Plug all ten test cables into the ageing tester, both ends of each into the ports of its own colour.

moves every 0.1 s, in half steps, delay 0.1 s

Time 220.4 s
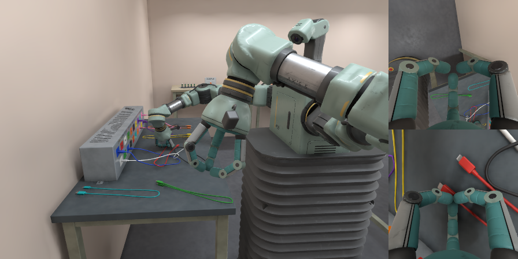C518 R463624559512584552481554418002t500491632i508504633m492504633e516552560 L509558353465593486415462464013t500514632i512493632m488493633e580528320

R502506500t500498500i494498499
Ri494498499
Ri494498499
Rt500503498i494499495m505499497
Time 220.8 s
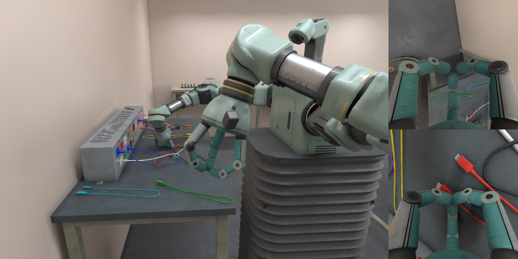C518 R463624559512584552481553418001t500490632i506502634m492503632e516552559 L509558353465593486415462464013t500514632i512493632m488493633e580528320

Rt500511492i485493486m514494489
R501502504t500517487i478489476m522490480
R503498504t500518485i475488472m524489476
R503496506t500518485i474489473m523489477
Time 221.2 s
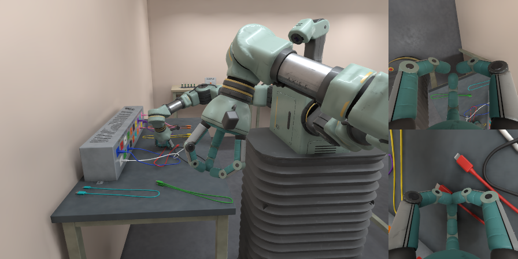C518 R463624559512585552481553418000t500491632i506500633m493501631e516552559 L509558353465593486415462464013t500514632i512493632m488493633e580528320

R505494505m523489477
R503494504
R502492502i474488473
R502490500
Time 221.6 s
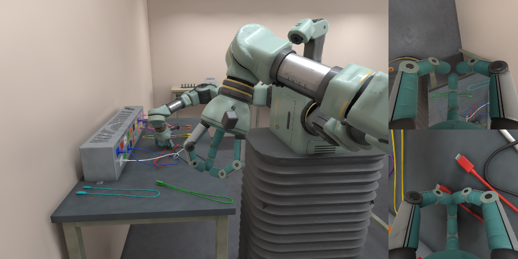C518 R463624559512584552481554418000t500492632i506500633m493502631e516552560 L509558353465593485415462464013t500514632i512493632m488493633e580528320

R502488500
R502482502t500518485
R502474502
R502466502m524489477
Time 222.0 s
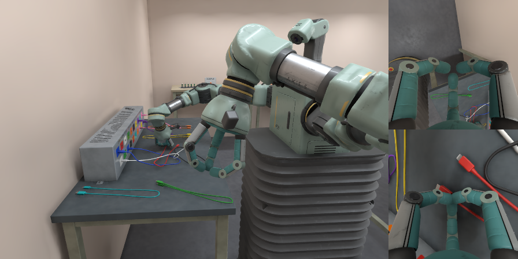C518 R463622559512584552482554418000t500492632i506500633m493501631e516551560 L509558353465593486415462464013t500514632i512493632m488493633e580529320

R502464502
R504468501
R502474500t500518484i473488472
R502484500
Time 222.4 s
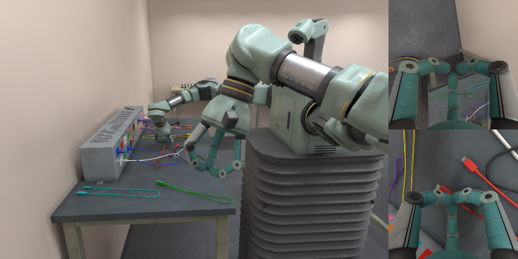C518 R463616559512584552481554418000t500493632i507501633m493502632e517547560 L509558353465593486415462464013t500514632i512493632m488493633e580529320

Rm524488476
hold
hold
R502482502500492500500
R504464501500482500500
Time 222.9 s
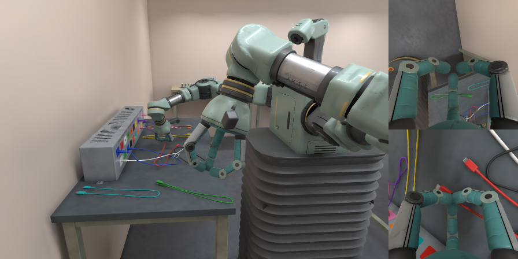C518 R463615559512584552481554418000t500493632i506501633m493502632e517546560 L509558353465593486415462464013t500514632i512493632m488493633e580529320

R504448499500470500500
R506440497502460500500
R505434489502456500500
R503430477502454502500
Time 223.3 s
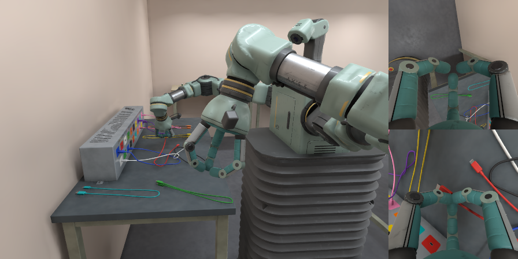C518 R463608559504584554494554416000t500493632i506501633m493502632e519541564 L509558353465593486415462464013t500514632i512493632m488493633e580528320

R501434464500454502500
R499442448500454500500
R497456436502454500500
R496470428502454500500
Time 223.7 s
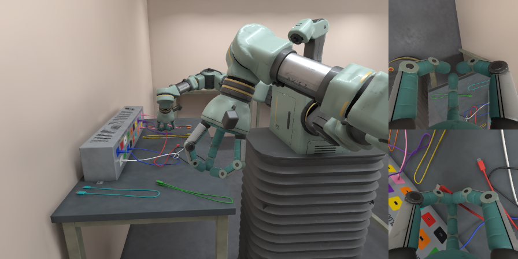C518 R462596552487584553519555419000t500493632i506501633m493502632e522532566 L509558353465593485415462464013t500514632i512493632m488493633e580528320

R495484422502454502500
R495492420500454502500
R497496420500456502500
R497498422500456502500
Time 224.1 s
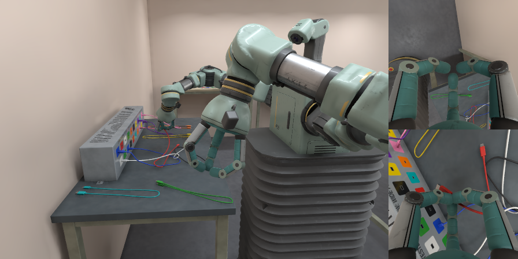C518 R461594540474583549538556426000t500493632i506501633m493502632e521530564 L509558353465593486415462464013t500514632i512493632m488493633e580528320

R497498422500454502500
R495498422500454500500
R495498422500454500500
R495498422500454502500
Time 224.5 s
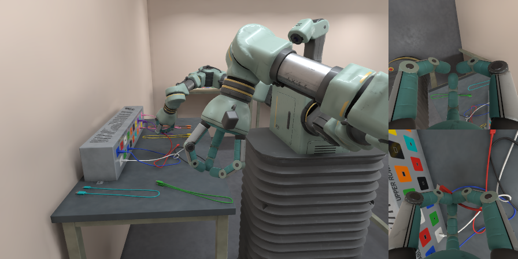C518 R460594526461582541556557439000t500493632i506501633m493502632e519530561 L509558353465593486415462464013t500514632i512493632m488493633e580528320

R493500422500454502500
R490500425500454502500
R482500426500454502500
R474502431498454502500
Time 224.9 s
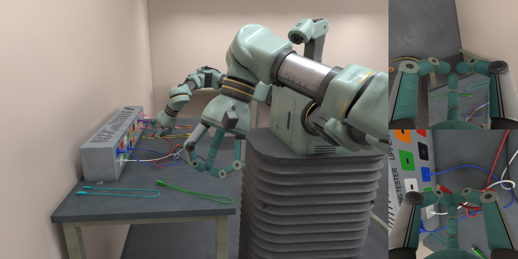C518 R458594512451582529570557457000t500493632i506501633m493502632e517531557 L509558353465593486415462464013t500514632i512493632m488493633e580528320

R462506443498454502500
R450510457498454502500e491524491
R440512474498454502500
R438512488498456502500
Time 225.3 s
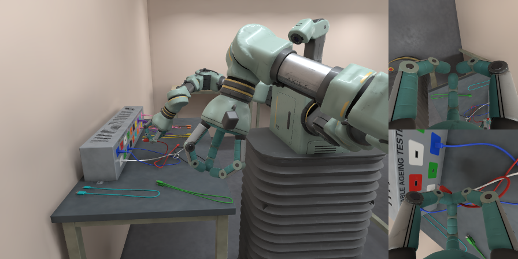C518 R451595501444581515578558477000t500493632i506501633m493502632e515534555 L509558353465593486415462464013t500514632i512493632m488493633e580528320

R437510497498468502500
R437508501500482502500
R445504499
R459502498
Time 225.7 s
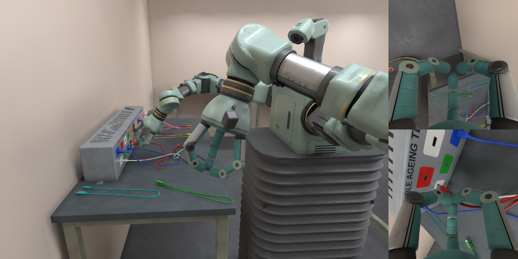C518 R440597499442581502581558494000t500493632i506501633m493502632e514539555 L509558353465593485415462464013t500514632i512493632m488493633e580528320

R478498499
hold
hold
R503498504
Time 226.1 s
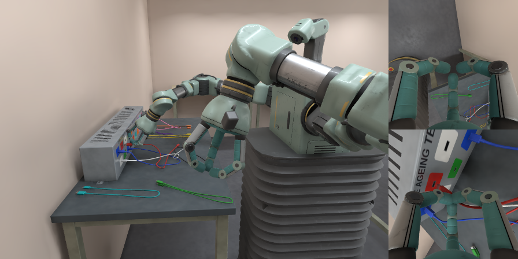C518 R434598498441581502581559495000t500493632i506501633m493502632e513540552 L509558353465593486415462464013t500514632i512493632m488493633e580528320

hold
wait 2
R498498502
R496498501
R494498501
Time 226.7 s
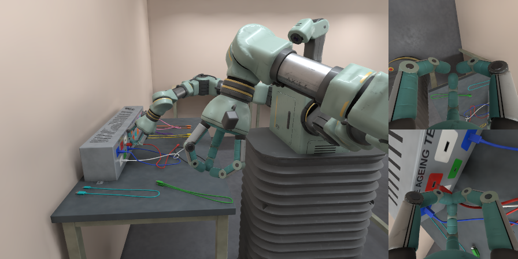C518 R434598498441581502581559494000t500493632i506501633m493502632e513540552 L509558353465593486415462464013t500514632i512493632m488493633e580528320

R494500501
R494500501
R494500499
R496500499
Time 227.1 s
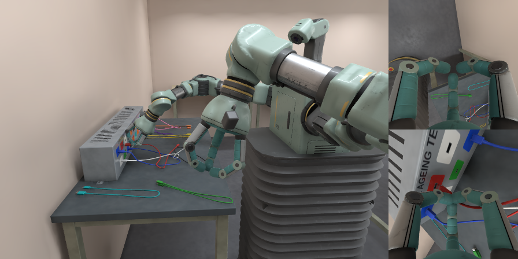C518 R433598498441581502581559494000t500493632i506501633m493502632e512540551 L509558353465593486415462464013t500514632i512493632m488493633e580528320

R495502497
R497504496
R497506496
R496504499
